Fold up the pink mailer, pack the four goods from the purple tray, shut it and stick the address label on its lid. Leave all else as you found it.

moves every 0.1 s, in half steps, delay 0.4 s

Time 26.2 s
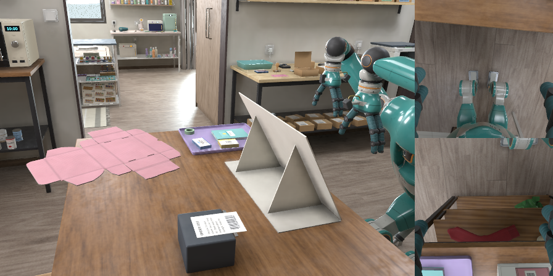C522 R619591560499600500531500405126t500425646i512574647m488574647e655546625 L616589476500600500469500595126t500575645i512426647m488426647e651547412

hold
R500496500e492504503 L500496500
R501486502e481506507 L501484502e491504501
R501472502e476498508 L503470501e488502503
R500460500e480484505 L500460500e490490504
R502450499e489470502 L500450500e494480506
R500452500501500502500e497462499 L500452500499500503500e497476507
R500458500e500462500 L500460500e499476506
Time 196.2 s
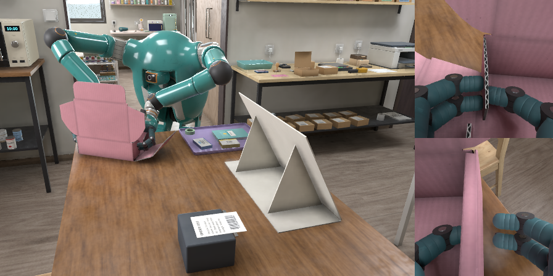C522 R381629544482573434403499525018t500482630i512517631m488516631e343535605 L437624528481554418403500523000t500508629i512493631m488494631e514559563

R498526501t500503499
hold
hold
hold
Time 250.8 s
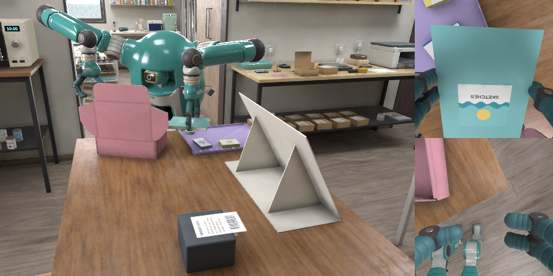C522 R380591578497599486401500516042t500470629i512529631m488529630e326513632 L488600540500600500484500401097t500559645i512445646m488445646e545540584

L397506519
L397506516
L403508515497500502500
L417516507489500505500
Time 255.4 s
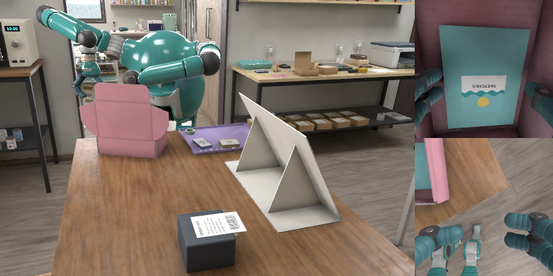C522 R380591578497599486401500516042t500470629i512529631m488529630e326513632 L429623548498599488484488402095t500557646i512445647m488445647e502551571

L535428504501496497500i500505500m500503500
L563448506504492495500i500505500
L584474507504490495500t500498500i500504500
L595496509504488495500t500496500e577486514
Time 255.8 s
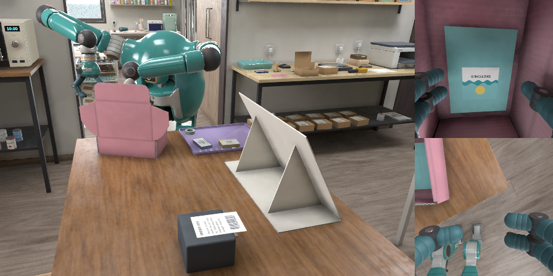C522 R380591578497599486401500516042t500470629i512529631m488529630e326513632 L429615547498599488484488402087t500552645i512447646m488449647e503546571

L598506510506488494500t500498500i500502500m500502500
L598506510506488494500t500493500i500506500m500506500
L598508510506488494500t500499500i500502500m500502500
L598504510503488493500t500493500i500505500m500505500
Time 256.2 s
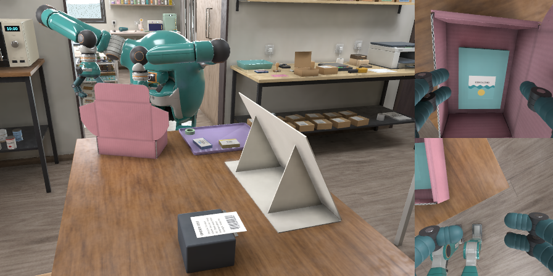C522 R380591578497599486401500516042t500470629i512529631m488529630e326513632 L439601548500599489488489401081t500551645i512453646m488454647e514539573

L600504509503488493500t500501500i500497500m500497500
L600504509504488495500
L598506510506488494500i500497500e566494542
L598506510505488492500e560490543
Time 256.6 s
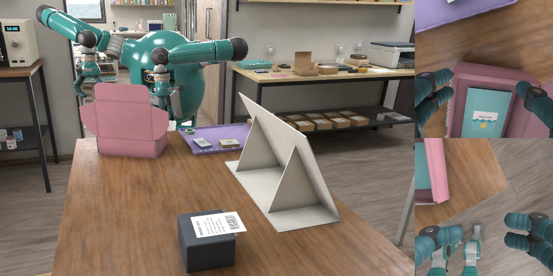C522 R380591578497599486401500516042t500470629i512529631m488529630e326513632 L461602551504600492497492400072t500546645i512456646m488457647e532538578

L597504508504488495500e557492547
L597504508504488495500
L598506510506488494500
L600504509505488492500
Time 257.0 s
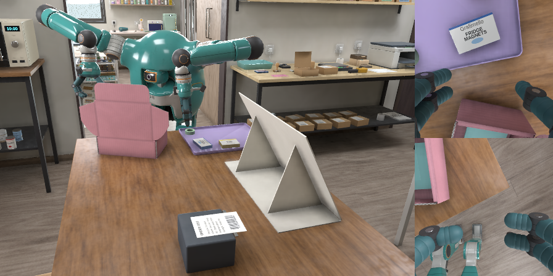C522 R380591578497599486401500516042t500470629i512529631m488529630e326513632 L483603553509600495505495400073t500545646i512455647m488456647e548537586

L600504509503488493500
L593504510503488493500
L556502507
L517502501
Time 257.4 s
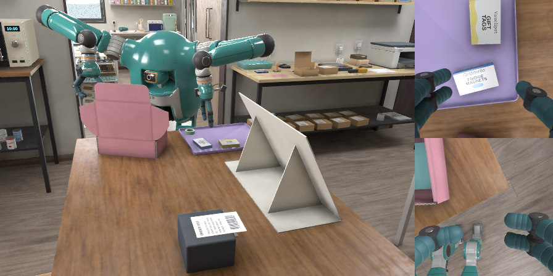C522 R380591578498599486401500516042t500470629i512529631m488529630e326513632 L507604556513599500516498401074t500546645i512455646m488455647e560536597

hold
hold
L499536503t500499500
L499572503500502500500t500495500i500504500m500503500
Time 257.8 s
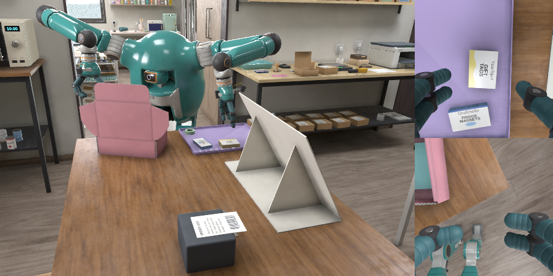C522 R380591578497599486401500516042t500470629i512529631m488529630e326513632 L525605558517599504523500403074t500546645i512455646m488455647e568536607

L499580503t500498500i500502500m500502500e493516485
L498570501t500495500i500505500m500505500
L498554501t500501500i500500501m500501500
L499544503i500499500
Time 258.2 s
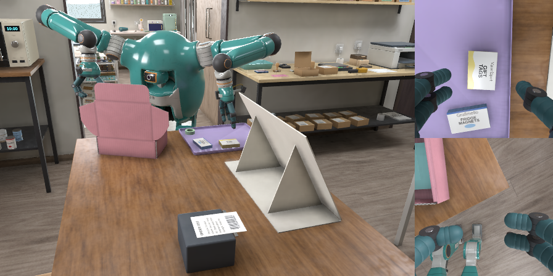C522 R380591578497599486401500516042t500470629i512529631m488529630e326513632 L525608558517598504523500403074t500546645i512455646m488455647e568537607

L500534500i500499500
L500526500
L500514500
L500510500
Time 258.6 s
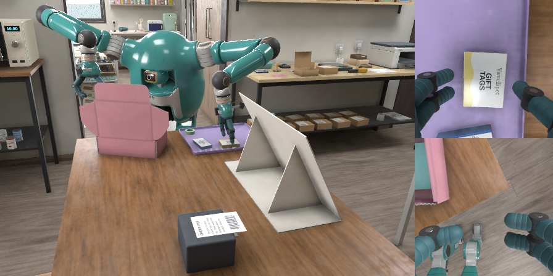C522 R380591578497599486401500516042t500470629i512529631m488529630e326513632 L525623558517598504522500402067t500542646i512458647m488458647e567541604

Lm500499501
hold
hold
L500506500t500495500i500505500m500505501
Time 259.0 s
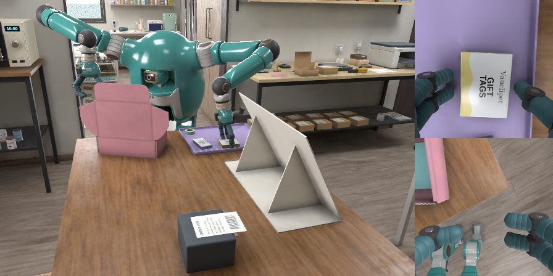C522 R380591578497599486401500516042t500470629i512529631m488529630e326513632 L525628558517598504522500402069t500544645i512457647m488458646e566543603

L500502500
L502498499t500495500i500505500m500505501
L501496497t500495500i500505500m500505501
Lt500495500i500505500m500505500
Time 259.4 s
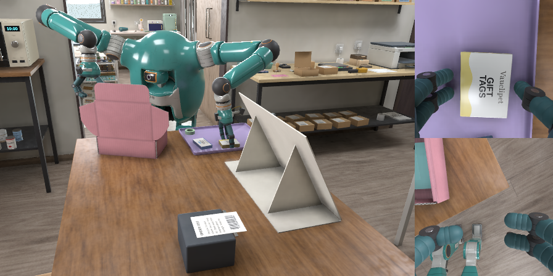C522 R380591578497599486401500516042t500470629i512529631m488529630e326513632 L525628558517598505522501402069t500544646i512457647m488458646e566543602

Lt500495500i500505500m500505500
Lt500495500i500505500m500505500
Lt500500499i500501500m500505500
Lt500499500m500501500
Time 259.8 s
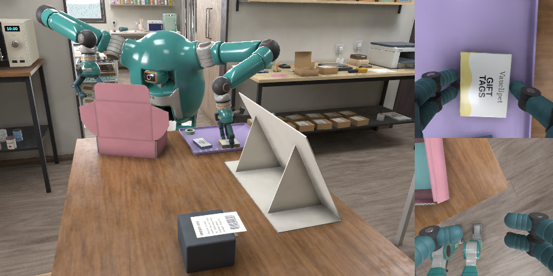C522 R380591578497599486401500516042t500470629i512529631m488529630e326513632 L525627558517598504522500402059t500539646i512463647m488461647e566542603

Lt500493499i500505499m500504499
Lt500485497i500510498m500508498
Lt500481495i500514497m500512497
Lt500483496m500512498
Lt500483496i500514497m500513498
L500494500
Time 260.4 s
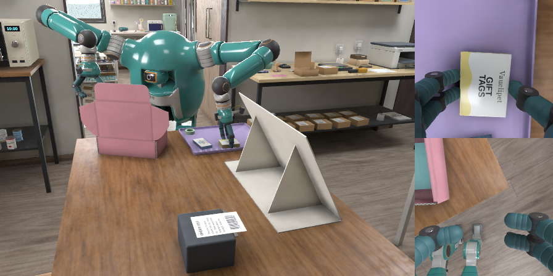C522 R380591578497599486401500516042t500470629i512529631m488529630e326513632 L525627558517598504522500402053t500536645i512466647m488466647e566542603

L500470500
L500442500
L500420500
L497410499500502500500
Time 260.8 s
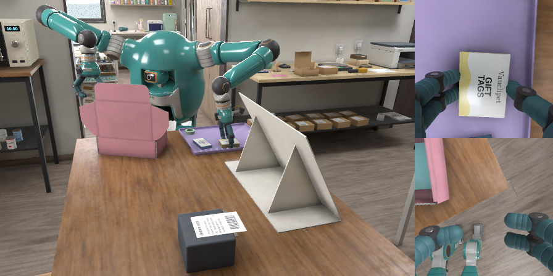C522 R380591578497599486401500516042t500470629i512529631m488529630e326513632 L525627558517598504522500402049t500533645i512467646m488467646e566542603

L480414498501512502500
L460426496501524502500
L440456497501536502500e477486474
L423486498502544503500e466494460
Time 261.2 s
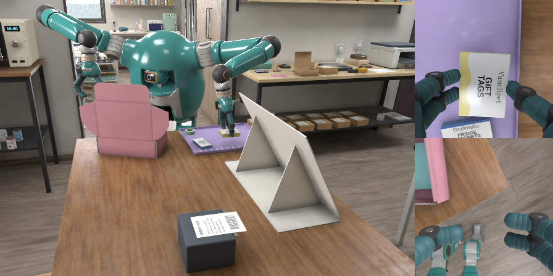C522 R380591578497599486401500516042t500470629i512529631m488529630e326513632 L525613558517598503522499402049t500533645i512467646m488467646e568539605

L418500497502548503500e463502455
L418502497502548503500e461504456
L421502497502548503500
L420502496500548504500
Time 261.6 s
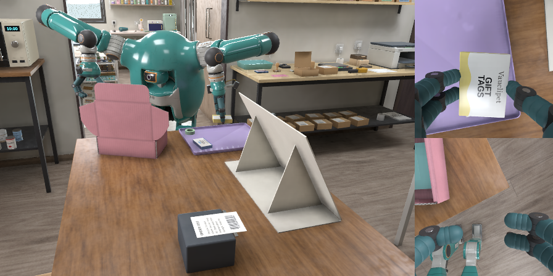C522 R380591578497599486401500516042t500470629i512529631m488529630e326513632 L515600558516599500501500400049t500533645i512467646m488467646e565535604

L417502495500548504500
L416504498500548504500
L418502497500548504500
L421502497499548503500e443502465
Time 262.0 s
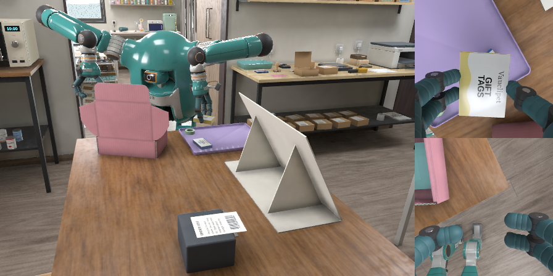C522 R380591578497599486401500516042t500470629i512529631m488529630e326513632 L497601557513599496465501406049t500533645i512467646m488467646e557536594

L418502497498548501500e438500465
L418502497497548499500
L418502497497548499500
L418504497496548500500
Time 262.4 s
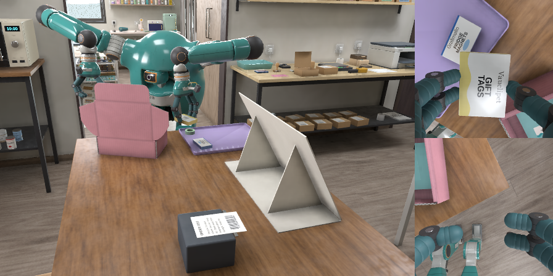C522 R380591578497599486401500516042t500470629i512529631m488529630e326513632 L481601556509599493437500422049t500533645i512467646m488467646e546538585

L418502497496548500500
L419502498496548500500
L418502497496548500500
L420502496497548499500
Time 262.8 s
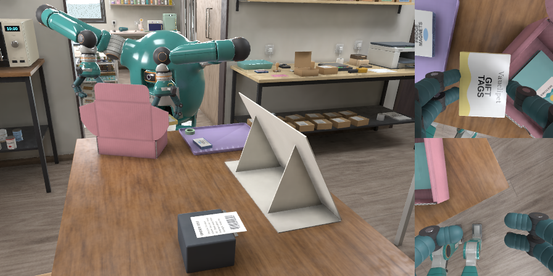C522 R380591578497599486401500516042t500470629i512529631m488529630e326513632 L461602555506599489411500454049t500533645i512467646m488467646e532538578

L418502497497550499500e431500491
L425502497496546500500
L455500500496528500500
L486500500
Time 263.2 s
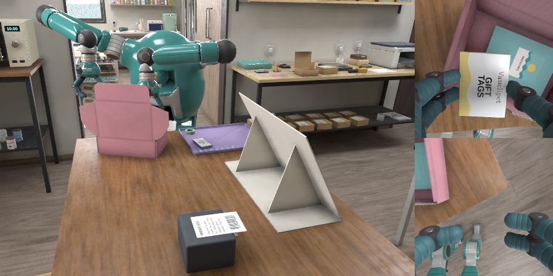C522 R380591578497599486401500516042t500470629i512529631m488529630e326513632 L445602554502599485401499485049t500533645i512467646m488467646e518540573

hold
hold
L500524488
L498548478
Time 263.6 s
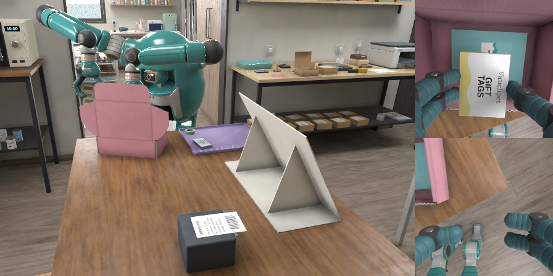C522 R380591578497599486401500516042t500470629i512529631m488529630e326513632 L430603553498598483401500516049t500533645i512467646m488467646e506541572

L501562483
L501562494
L500562500
L500560500
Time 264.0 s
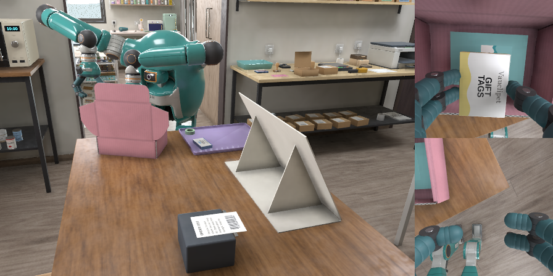C522 R380591578497599486401500516042t500470629i512529631m488529630e326513632 L430606551497598483401500516049t500533645i512467646m488467646e505542572

L500544500
L500526500
L500512500
hold
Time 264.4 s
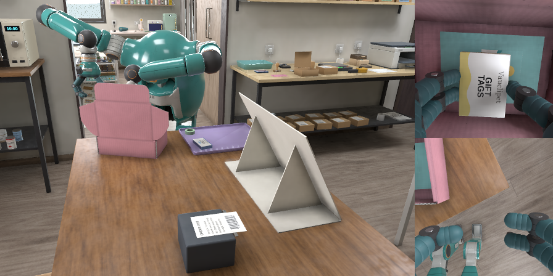C522 R380591578497599486401500516042t500470629i512529631m488529630e326513632 L430618550497598483401500516049t500533645i512467646m488467646e504549571

hold
L500504500t500492499i500507499m500507499
L500508500t500499500i500501500m500500501
Lt500501500i500498500m500498500
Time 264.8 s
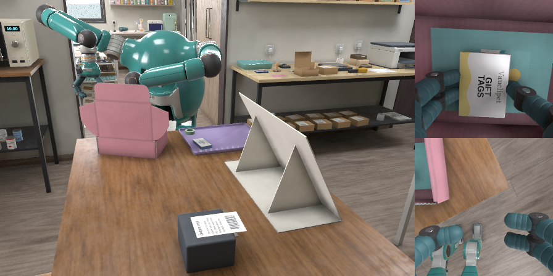C522 R380591578497599486401500516042t500470629i512529631m488529630e326513632 L430625550497598483401500516049t500533645i512467646m488467646e504553571

Lt500502500i500497500m500497500
Lt500503500i500496500m500496500
Lt500506500i500494500m500493501
Lt500507500i500496500m500492501
Lt500504500m500490501
L503502501i500499500m500489501
L503478501m500489501
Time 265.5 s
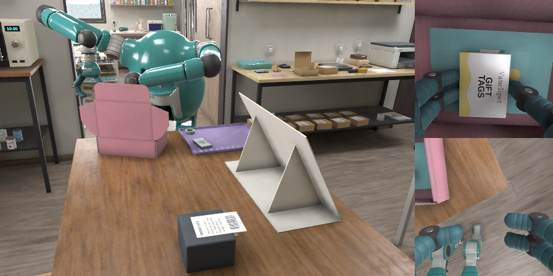C522 R380591578497599486401500516042t500470629i512529631m488529630e326513632 L429625550498598483401500516054t500536645i512464646m488466646e504553571

L502450499m500491501
L501424497m500501500
L503416501m500504500
L518416503500496500500m500505500
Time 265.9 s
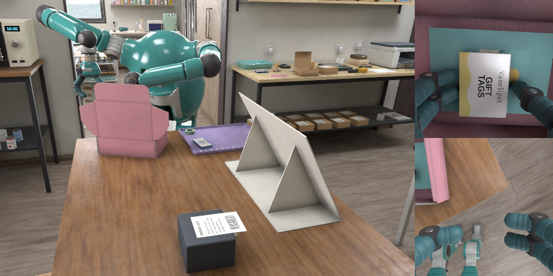C522 R380591578497599486401500516042t500470629i512529631m488529630e326513632 L429625550498598483401500516064t500542645i512460646m488461646e503553571

L537426503502490499500e533450508
L564450508502484499500m500502500e556462510
L577476511500480500500
L554492507500486500500
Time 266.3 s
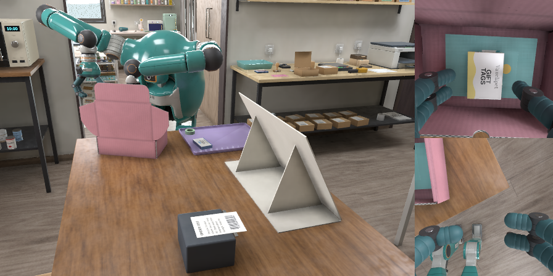C522 R380591578497599486401500516042t500470629i512529631m488529630e326513632 L430610550497598482401500516066t500542645i512460646m488456647e505546571

L518498503
L500502500502498499500
hold
L507500500t500503500i500497500m500498500
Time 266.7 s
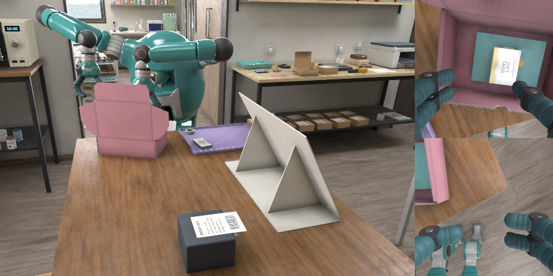C522 R380591578498599486401500516042t500470629i512529631m488529630e326513632 L440599551499598483400500507065t500542645i512460646m488459647e517538573

L541496505500490500500
L579494510500480500500t500502500
L596498511500476500500
L599502512502474499500
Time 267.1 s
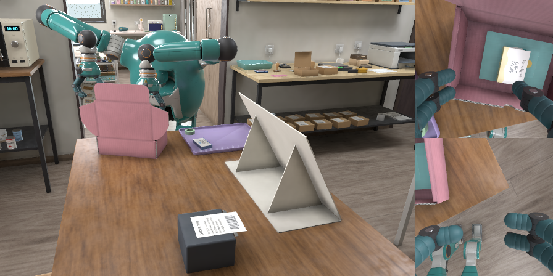C522 R380591578497599486401500516042t500470629i512529631m488529630e326513632 L445599552500599483400500502065t500542645i512460646m488459647e519538574

L596506511502474499500
L596512511500474500500e580492545
L597518508500476500500
L594520508500476500500
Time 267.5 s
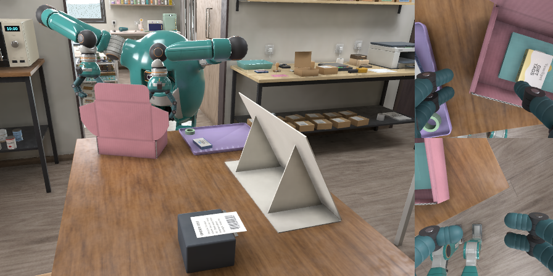C522 R380591578497599486401500516042t500470629i512529631m488529630e326513632 L459598554501598483400500490069t500544645i512457646m488458647e531537578

L596522507501474497500
L589520506501476497500
L554512504500486500500
L518504503
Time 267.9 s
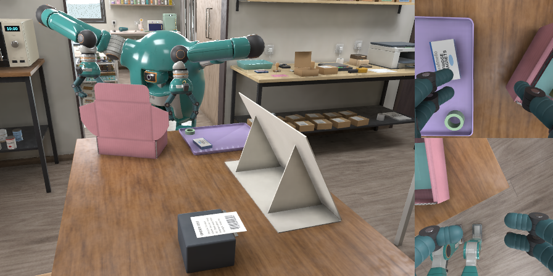C522 R380591578498599486401500516042t500470629i512529631m488529630e326513632 L480601556504598483404499471069t500544645i512457646m488457647e549536587

hold
hold
L499538498t500499500i500501500m500501500
L502574499t500495500i500503500m500503500
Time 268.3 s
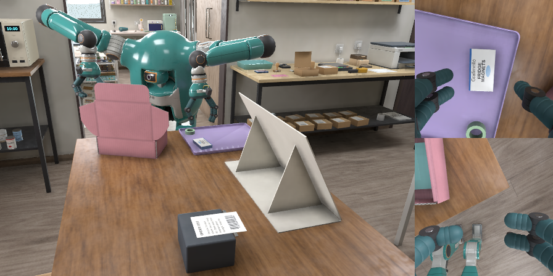C522 R380591578497599486401500516042t500470629i512529631m488529630e326513632 L497605557508598484410500457069t500544645i512457646m488457647e561537597

L502580499t500499500i500501500m500501500e495524489
L500568500
L498554501
L498544501
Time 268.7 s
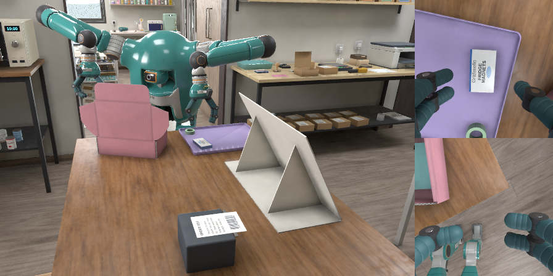C522 R380591578497599486401500516042t500470629i512529631m488529630e326513632 L497605557507598484410500456069t500544645i512457646m488457647e561539597

L500534500
L500526500
L500514500
hold
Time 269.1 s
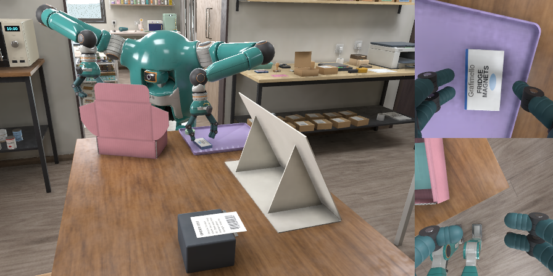C522 R380591578497599486401500516042t500470629i512529631m488529630e326513632 L498622557508598484410500456066t500542645i512459646m488459647e559544594

hold
L500506500t500496500i500504500m500505501
L500502500t500495500i500505500
L500498500t500495500i500505500
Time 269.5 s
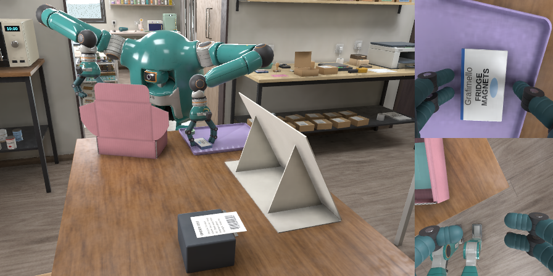C522 R380591578497599486401500516042t500470629i512529631m488529630e326513632 L498628557508598484410500456067t500542645i512459646m488458646e558546593

L500496500t500495500i500505500m500505500
Lt500495500i500505500m500505500
Lt500495500i500505500m500505500
Lt500495500i500505500m500505500
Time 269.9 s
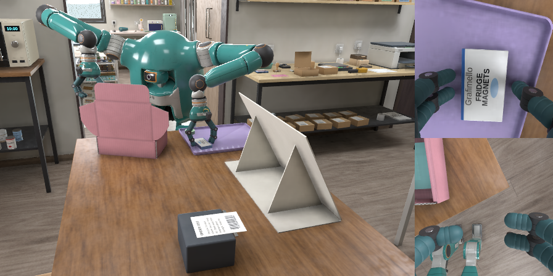C522 R380591578497599486401500516042t500470629i512529631m488529630e326513632 L498628557509598485410501456065t500541645i512460646m488458646e558547593

Lt500495500i500505500m500505500
Lt500499500i500501500m500505500
Lt500501500m500505500
Lt500496499i500503499m500502499
